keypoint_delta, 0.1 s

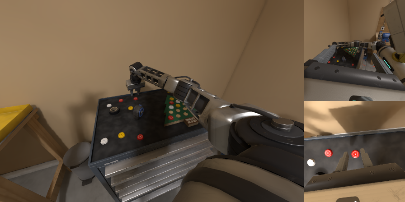R -118 356 615, -17 92 35, 89 0 45, 37. L -282 -68 76, 78 18 60, 55 25 -80, 110. Base. Head -42 34. Camera 401, 0 56 83, 100 0 0

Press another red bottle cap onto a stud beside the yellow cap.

R501507500498500502498500502 L500500500 B500500500
